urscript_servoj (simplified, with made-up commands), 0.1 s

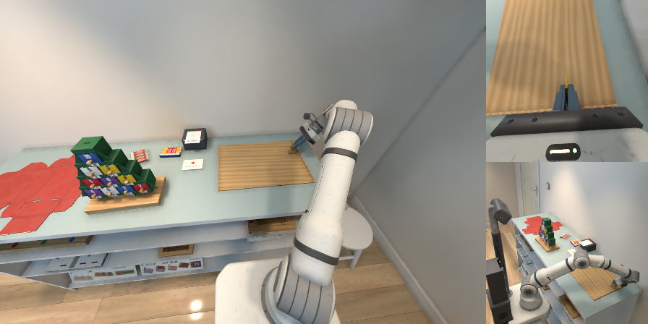R joints 29 49 66 33 87 -129, 651 -191 54, 0 62 -78, 100 1 1, 4. Torso joints 408. Base. Camera 6 142 584, 72 -7 -69, -9 -100 0
servoj([0.5098, 0.8538, 1.1592, 0.5763, 1.5135, -2.2460])
rq_move(247)
set_torso([0.408])
set_base([0.000, 0.000, 0.0000])

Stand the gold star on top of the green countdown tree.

servoj([0.5091, 0.8365, 1.1558, 0.5764, 1.5296, -2.2345])
rq_move(255)
set_base([0.000, 0.000, 0.0001])
